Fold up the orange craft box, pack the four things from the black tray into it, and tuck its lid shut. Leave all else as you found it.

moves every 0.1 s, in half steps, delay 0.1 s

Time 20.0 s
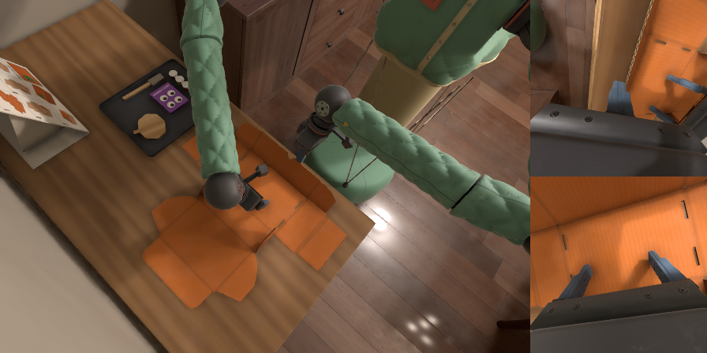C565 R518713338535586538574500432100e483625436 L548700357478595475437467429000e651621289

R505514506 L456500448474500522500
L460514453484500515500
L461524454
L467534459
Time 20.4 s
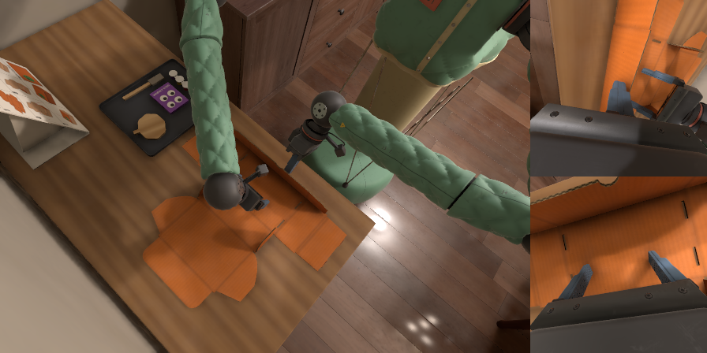C565 R518713338535586538574500432100e483625437 L539702347467587463442450435000e650621289

L473540468
L483536478
L489532486e491514504
L490530487e489514506
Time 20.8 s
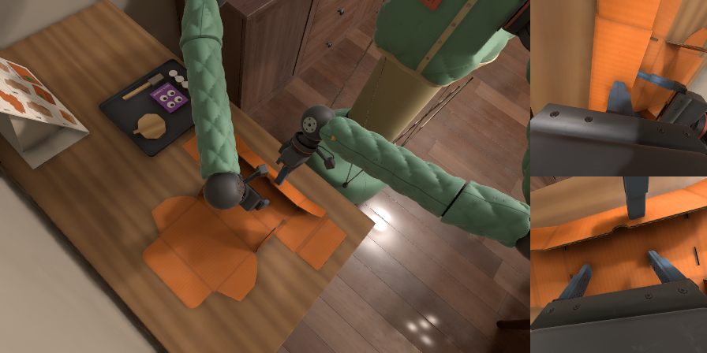C565 R518713338535586538574500432100e483625437 L535707342467586462443450435000e649624290

L494524489502498499500
L508510497506490501500
L526496505511480502500
L547486513515472504500
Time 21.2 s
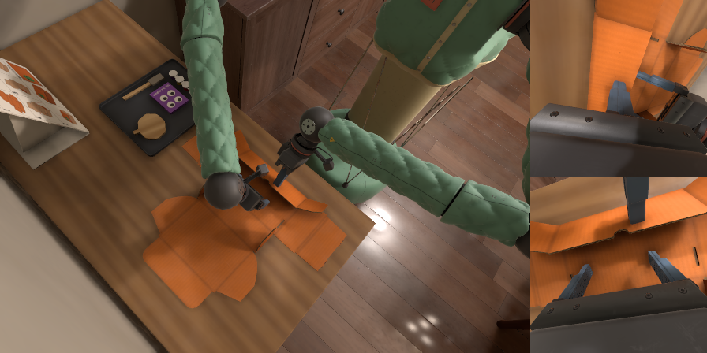C565 R518713338535586538574500432100e483625436 L535707342467587463446450432000e650625289

L561482515516468505500
L565488514516468505500
L568500511516468505500
L569512506516468505500e557530490
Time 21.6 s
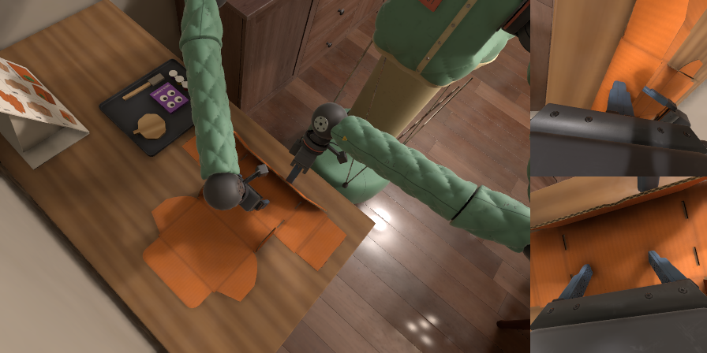C565 R518713338535586538574500432100e482625437 L547705344472590466464457417000e661629287

L564520499516470505500e557530493
L558522497515472504500
L547520500512476503500
L529512498507486502500
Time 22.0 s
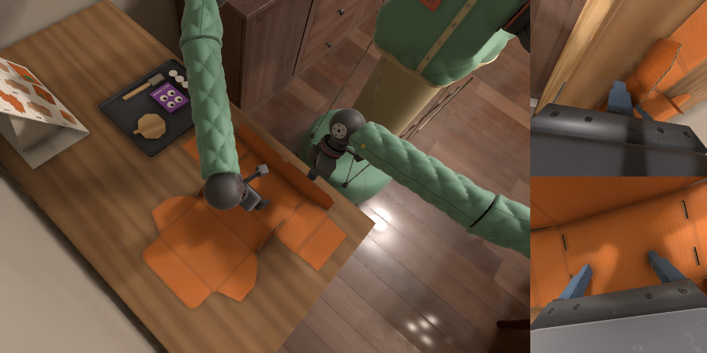C565 R518713338535586538574500432100e482625437 L560709344475592471483466407000e672635285

hold
L501498502
hold
L503498500500498500500
